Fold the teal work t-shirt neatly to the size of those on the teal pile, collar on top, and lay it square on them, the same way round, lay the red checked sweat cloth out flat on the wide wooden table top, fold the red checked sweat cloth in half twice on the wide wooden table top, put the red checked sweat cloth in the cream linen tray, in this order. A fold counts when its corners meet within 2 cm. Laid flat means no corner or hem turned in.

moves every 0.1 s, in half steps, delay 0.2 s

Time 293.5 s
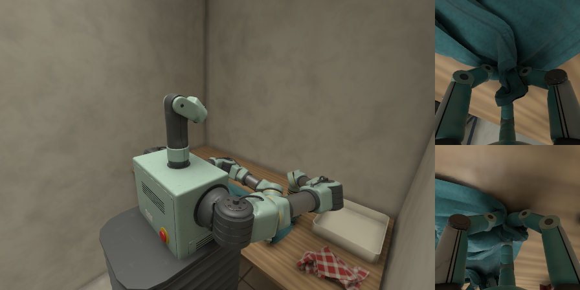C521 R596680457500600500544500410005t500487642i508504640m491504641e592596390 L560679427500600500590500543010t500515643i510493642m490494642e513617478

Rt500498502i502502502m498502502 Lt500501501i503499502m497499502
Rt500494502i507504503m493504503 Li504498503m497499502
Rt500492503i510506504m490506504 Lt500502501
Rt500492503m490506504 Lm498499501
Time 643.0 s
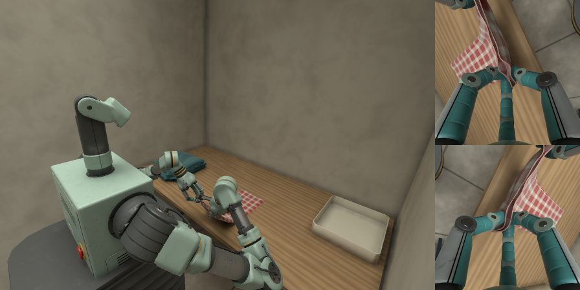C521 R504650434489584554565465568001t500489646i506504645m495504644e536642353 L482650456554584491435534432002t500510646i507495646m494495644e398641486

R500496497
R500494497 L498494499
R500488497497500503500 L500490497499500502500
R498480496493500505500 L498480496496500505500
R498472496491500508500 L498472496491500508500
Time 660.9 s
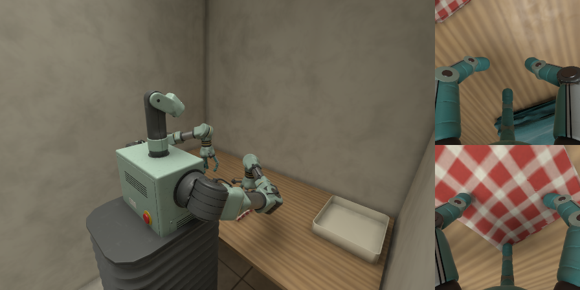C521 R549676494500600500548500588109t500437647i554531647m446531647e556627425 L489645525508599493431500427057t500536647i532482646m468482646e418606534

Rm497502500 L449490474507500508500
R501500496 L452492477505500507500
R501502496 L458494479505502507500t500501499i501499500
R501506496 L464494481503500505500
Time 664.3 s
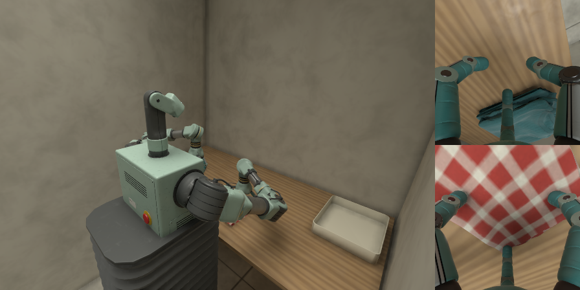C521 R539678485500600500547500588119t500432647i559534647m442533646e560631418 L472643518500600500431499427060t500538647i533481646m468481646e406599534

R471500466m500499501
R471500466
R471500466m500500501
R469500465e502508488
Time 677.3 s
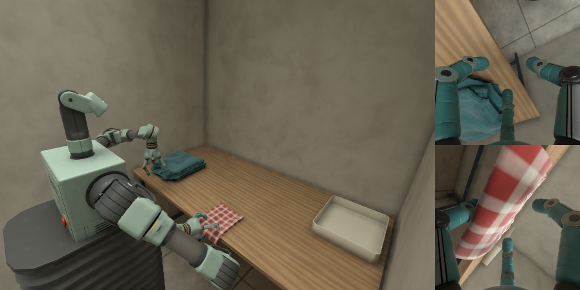C521 R494680446563541566528409530078t500453646i540523647m460523647e507646360 L412643513500600500432500427060t500538647i533481646m468481646e346599529

R490492490t500503500i498499500m502499500
R492492488i496498500m504498500
R493492489t500506500i492495499m508495499
R492490491t500504500i496498500m504498500
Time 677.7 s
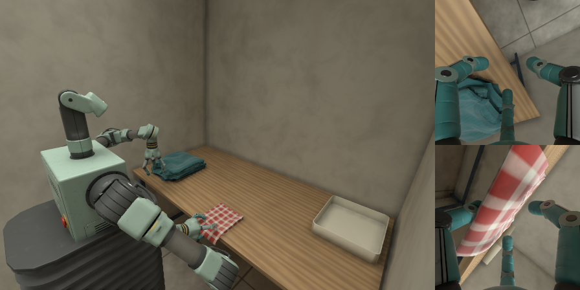C521 R492680445563541566528409530065t500458646i535520646m465520646e506647358 L412643513500600500432500427060t500538647i533481646m468481646e346599529

R493490492t500505500i496498500m504498500
R493490492t500504501i497498501m503498501
R493492492t500504501
R495492493t500505500m503498500
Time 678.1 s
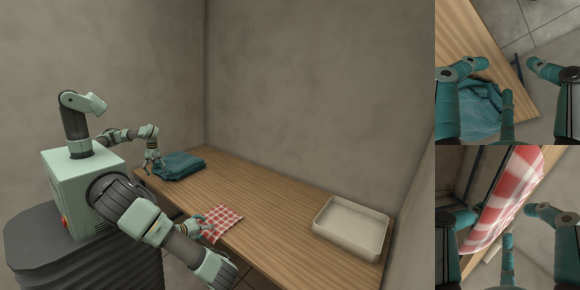C521 R491678443563541566528409530054t500463646i529517646m470517646e505647357 L412643513499600500432499427060t500538647i533481646m468481646e346599529

Rt500504499i496497499m504498499
Rt500502500i499499500m501500500
hold
Ri499500500m500500501
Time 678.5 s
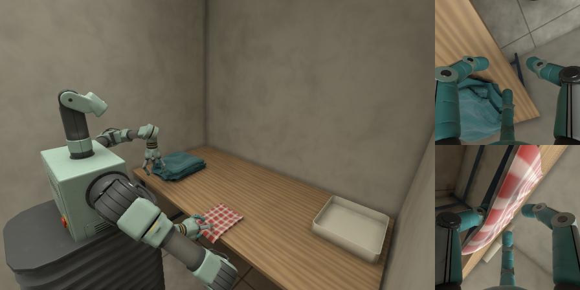C521 R490678442563541566528409530045t500469647i526515647m474515646e505648357 L412643513500600500432499427060t500538647i533481646m468481646e346599529

Rt500501500i499500500
R498496499t500504500i498499500m503498500
R497498497t500505499i496497499m505497499
Rt500504500i497498500m503498500
R498502496t500503499i497498499m504498499
R498502496t500506498i493496497m508495497
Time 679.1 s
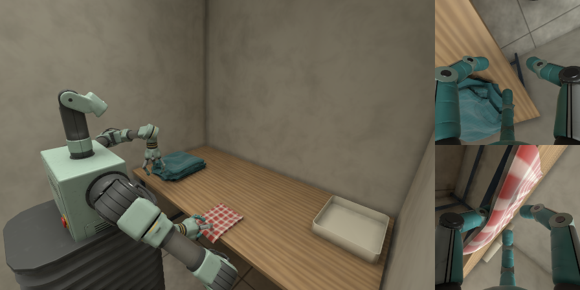C521 R490677442563541566528409530038t500473647i524513646m477514647e505648357 L412643513500600500432499427060t500538647i533481646m468481646e346599529

R498504496t500501500i499500500m501499500
Rt500503499i497498499m503498499
R497504497t500500501i501501502m500500502
R495502496t500501500i500500501m501499500e505498504
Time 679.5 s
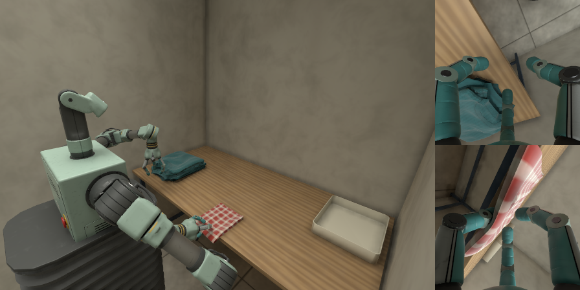C521 R490678442563541566528409530026t500478645i518510645m483510645e505648357 L412643513500600500432500427060t500538647i533481646m468481646e346599529

R497504495t500504499i495497498m505497498
R498502496t500504501i497498501m504498501
R498502496m502499501
R498502496t500503501i498499501m502499501
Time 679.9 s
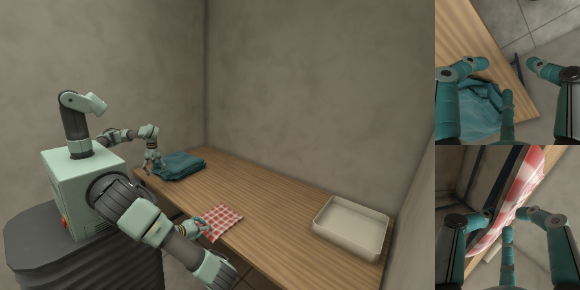C521 R490679442563541566528409530024t500479646i518510646m484509645e505648357 L412643513500600500432499427060t500538647i533481646m468481646e346599529

R497502497t500505500i496498500
R497502497t500504498i495498498m505497498
Rt500502500i498499500m501499500
Rt500503499i496498499m504498499
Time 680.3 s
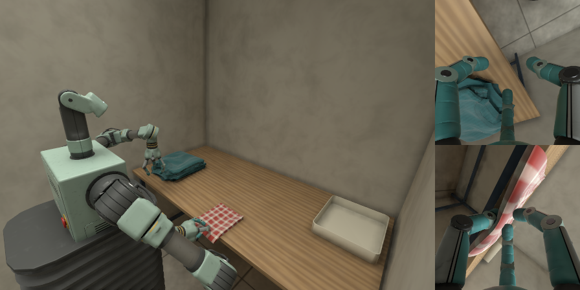C521 R489680441563541566528409530016t500484647i515508646m487508646e504648357 L412643513500600500432500427060t500538647i533481646m468481646e346599529

Rt500506497i492495496m507496496
Rt500510495i488493493m512493493
Rt500509496i490494494
hold
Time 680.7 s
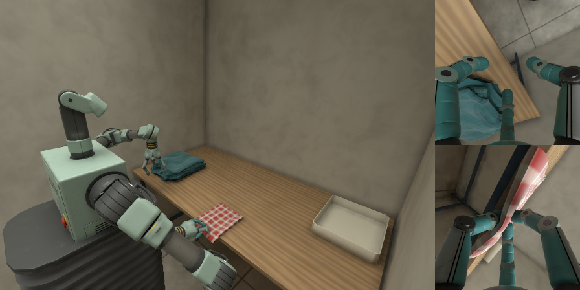C521 R489680441563541566528409530007t500488645i509506645m491506645e504648357 L412643513500600500432500427060t500538647i533481646m468481646e346599529

hold
hold
Rm508494495
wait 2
R503492503499500502500
R506484505496500505500
R513474513492500509500
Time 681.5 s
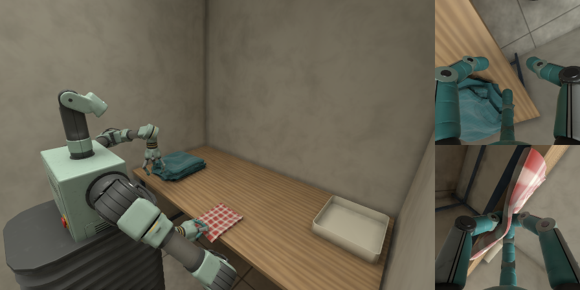C521 R489680441563541566528409530002t500489645i505505643m494506644e504648357 L412643513500600500432499427060t500538647i533481646m468481646e346599529

R517464517487500513500
R522452523485500516500e529466528
R524444527481500518500
R527436530478500521500
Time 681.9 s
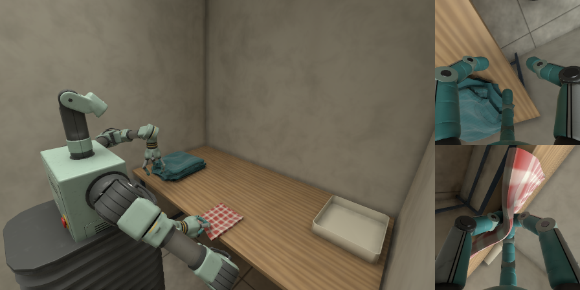C521 R491676444561548564533412535002t500489645i505505643m494506644e506647358 L412643513499600500432500427060t500538647i533481646m468481646e346599529

R524434530477500522500
R526432529477500522500e534448551
R521432528478500521500e536440555
R523432526476500520500
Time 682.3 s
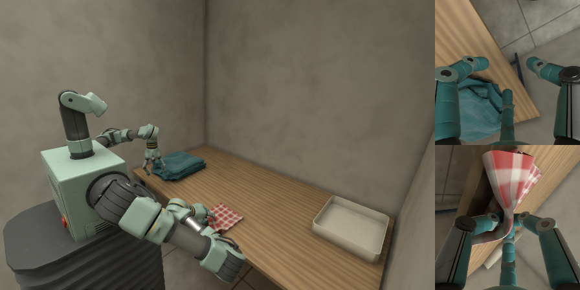C521 R496667448554562557543422545002t500489645i505505643m494505644e511640364 L412643513499600500432499427060t500538647i533481646m468481646e346599529

R521432525476500520500
R522432523475500521500t500509496
R522430520477500522500
R520428516477500522500
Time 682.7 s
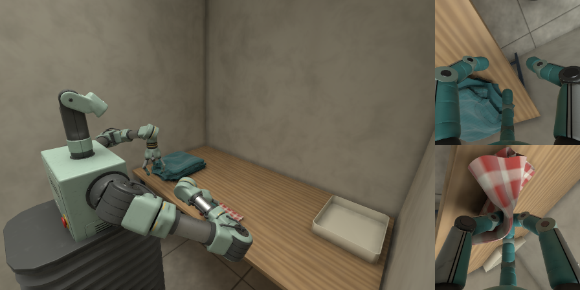C521 R500656453546575548551433554002t500489645i505505643m494505644e517630373 L412643513499600500432500427060t500538647i533481646m468481646e346599529

R519428515477500522500
R520428514477500522500m508493495
R521428512477500522500i493494496
R522426510477500522500
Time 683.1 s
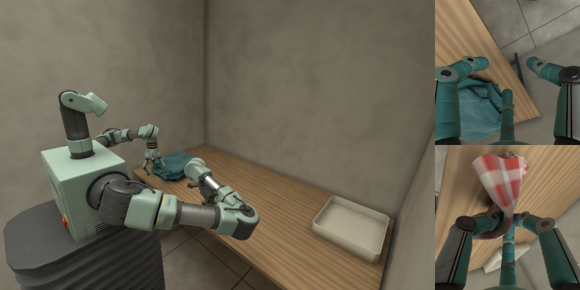C521 R503645456536586537559448562002t500489646i505505643m494505644e522615379 L412643513499600500432499427060t500538647i533481646m468481646e346599529

R522426508478500521500
R521426506478500521500t500510495e504428524
R522430505478500521500e500436526
R517434504479500519500i493494495
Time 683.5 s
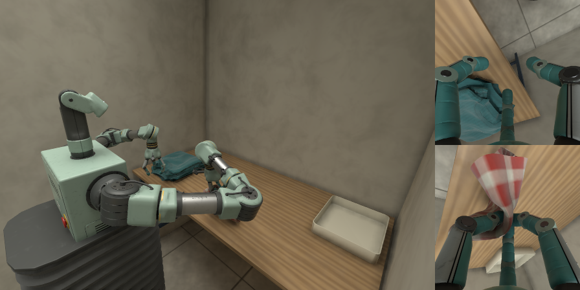C521 R507633458524594525565465568002t500489646i505505644m494505644e525600383 L412643513499600500432499427060t500538647i533481646m468481646e346599529

R516442503482500516500
R513454500487500513500
R511466499491498508500
R510478498493496505500
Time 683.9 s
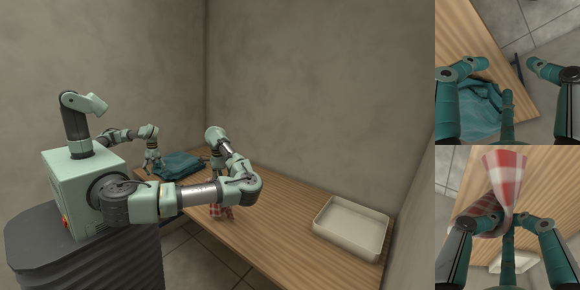C521 R510623458514598514568481571002t500489646i505505644m494505644e525589387 L412643513499600500432499427060t500538647i533481646m468481646e346599529

R508484496496492502500
R509486495497486500500
R513484493497480497500
R519480492497474497500
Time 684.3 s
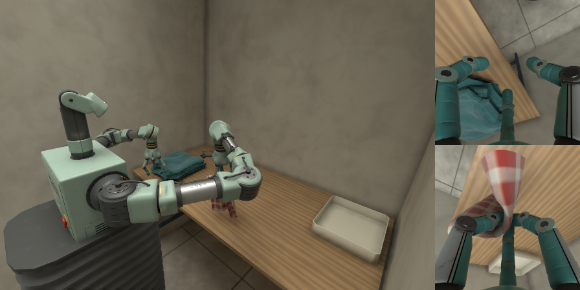C521 R511620458510599511566485574002t500489646i505505644m494505644e524584388 L412643513500600500432500427060t500538647i533481646m468481646e346599529

R525478492494470498500
R528474491494464498500e500486497
R532472490494460498500e501480493
R533470488494458498500e501478493
